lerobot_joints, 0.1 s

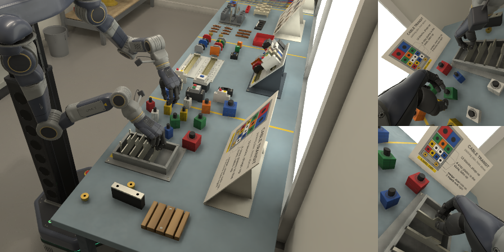R joints -41 11 19 102 -19 -74 20, 485 -73 71, 6 -2 -100, 100 0 6, 4, tips 15 38 125, 24 56 126, 7 56 126, -10 43 56, -22 42 51. L joints 64 40 -81 114 41 -77 5, 447 152 132, 0 0 -100, -86 51 0, 24, tips 15 -28 124, 24 -66 125, 6 -67 125, -10 -40 66, -21 -39 60. Torso joints 637. Base. Camera 877 -953 960, -22 74 -63, 95 32 5
{"right_j1.pos": -41.0, "right_j2.pos": 10.8, "right_j3.pos": 18.9, "right_j4.pos": 102.1, "right_j5.pos": -18.7, "right_j6.pos": -74.1, "right_j7.pos": 19.9, "right_grip.pos": 4, "right_thumb_x.pos": 14.5, "right_thumb_y.pos": 37.8, "right_thumb_z.pos": 124.8, "right_index_x.pos": 23.7, "right_index_y.pos": 56.4, "right_index_z.pos": 125.7, "right_middle_x.pos": 6.6, "right_middle_y.pos": 56.4, "right_middle_z.pos": 125.6, "right_ring_x.pos": -10.2, "right_ring_y.pos": 43.0, "right_ring_z.pos": 56.0, "right_little_x.pos": -21.9, "right_little_y.pos": 41.7, "right_little_z.pos": 50.9, "left_j1.pos": 64.0, "left_j2.pos": 40.1, "left_j3.pos": -81.2, "left_j4.pos": 114.3, "left_j5.pos": 40.7, "left_j6.pos": -77.0, "left_j7.pos": 5.0, "left_grip.pos": 25, "left_thumb_x.pos": 15.2, "left_thumb_y.pos": -27.7, "left_thumb_z.pos": 124.0, "left_index_x.pos": 23.8, "left_index_y.pos": -66.2, "left_index_z.pos": 125.2, "left_middle_x.pos": 6.0, "left_middle_y.pos": -66.9, "left_middle_z.pos": 124.9, "left_ring_x.pos": -10.1, "left_ring_y.pos": -40.3, "left_ring_z.pos": 66.2, "left_little_x.pos": -20.9, "left_little_y.pos": -39.0, "left_little_z.pos": 59.8, "t1.pos": 637.0, "forward.pos": 0.0, "left.pos": 0.0, "turn_left.pos": 0.0}

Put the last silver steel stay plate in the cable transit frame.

{"right_j1.pos": -41.0, "right_j2.pos": 11.1, "right_j3.pos": 18.9, "right_j4.pos": 102.3, "right_j5.pos": -18.7, "right_j6.pos": -74.6, "right_j7.pos": 19.6, "right_grip.pos": 14, "right_thumb_x.pos": 14.5, "right_thumb_y.pos": 30.8, "right_thumb_z.pos": 124.8, "right_index_x.pos": 23.7, "right_index_y.pos": 62.4, "right_index_z.pos": 125.7, "right_middle_x.pos": 6.6, "right_middle_y.pos": 62.4, "right_middle_z.pos": 125.6, "right_ring_x.pos": -10.2, "right_ring_y.pos": 42.0, "right_ring_z.pos": 58.0, "right_little_x.pos": -21.9, "right_little_y.pos": 40.7, "right_little_z.pos": 51.9, "left_j1.pos": 64.0, "left_j2.pos": 40.1, "left_j3.pos": -81.2, "left_j4.pos": 114.2, "left_j5.pos": 40.7, "left_j6.pos": -77.0, "left_j7.pos": 5.0, "left_grip.pos": 15, "left_thumb_x.pos": 15.2, "left_thumb_y.pos": -29.7, "left_thumb_z.pos": 124.0, "left_index_x.pos": 23.8, "left_index_y.pos": -64.2, "left_index_z.pos": 125.2, "left_middle_x.pos": 6.0, "left_middle_y.pos": -65.9, "left_middle_z.pos": 124.9, "left_ring_x.pos": -10.1, "left_ring_y.pos": -40.3, "left_ring_z.pos": 65.2, "left_little_x.pos": -20.9, "left_little_y.pos": -39.0, "left_little_z.pos": 58.8, "t1.pos": 637.0, "forward.pos": 0.0, "left.pos": -0.1, "turn_left.pos": 0.0}
